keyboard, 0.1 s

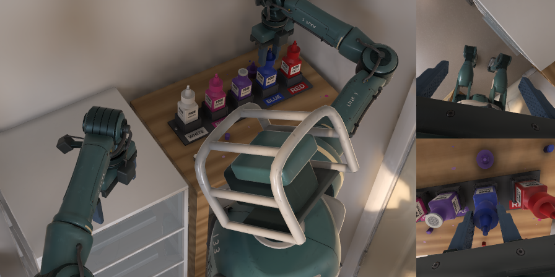R 201 1208 1303, -1 100 0, 80 1 60, 35. L -152 1062 741, 0 100 0, 45 0 89, 110. Base. Camera 1336, 2 77 64, 100 -3 0

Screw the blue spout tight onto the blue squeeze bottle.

R> f2 x10
